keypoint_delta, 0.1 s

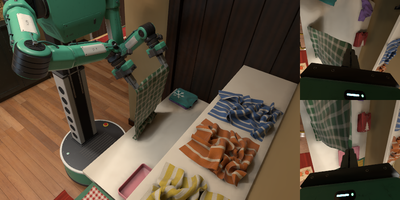R -52 643 840, 57 78 -26, 71 -63 -33, 2. L 100 645 1030, 50 78 -37, 62 -62 -47, 2. Base. Camera 1812, 2 66 75, 100 -3 0

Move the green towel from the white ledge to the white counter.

R521521484496503501502497498 L521521485499503502504497497
